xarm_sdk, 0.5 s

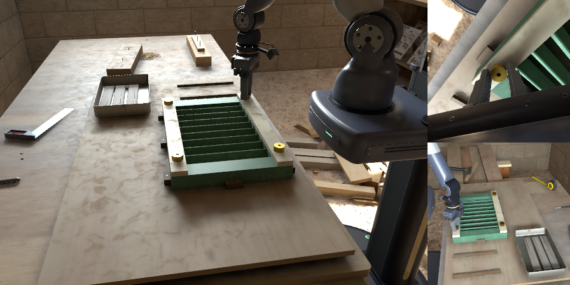R 311 -215 95, 0 0 -100, 50 87 0, 27. Base. Camera 564 835 520, -13 -87 -48, -99 15 0
arm.set_servo_cartesian([310.8, -215.0, 95.3, 179.8, -0.1, 150.1])
arm.set_gripper_position(212)
base.move(0.0, 0.0, 0.0)

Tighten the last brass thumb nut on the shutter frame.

arm.set_servo_cartesian([310.4, -215.0, 95.5, 179.8, -0.2, 161.6])
arm.set_gripper_position(255)
base.move(0.1, 0.0, 0.0)
